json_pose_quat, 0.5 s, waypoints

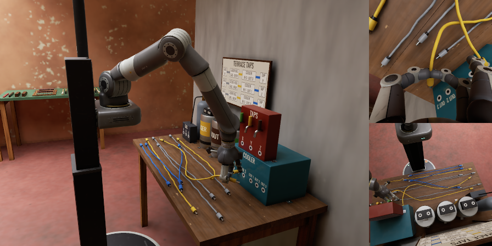R 495 -335 105, 9 4 -99, 77 63 10, 0, tips 0 -11 157, 30 94 176, 0 7 159, -30 106 172. Base. Camera -150 -1258 696, 40 87 -28, 91 -41 2
{"arm": {"position": [0.495, -0.335, 0.105], "rotation": [0.032, 0.429, 0.902, 0.039], "gripper": 0.000, "thumb": [0.000, -0.011, 0.157], "index": [0.030, 0.094, 0.176], "middle": [0.000, 0.007, 0.159], "ring": [-0.030, 0.106, 0.172]}, "base": [0.000, 0.000, 0.000]}

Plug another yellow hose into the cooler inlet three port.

{"arm": {"position": [0.505, -0.290, 0.086], "rotation": [0.071, 0.176, 0.976, 0.104], "thumb": [0.000, 0.004, 0.146], "middle": [0.000, -0.018, 0.140], "ring": [-0.030, 0.108, 0.171]}}
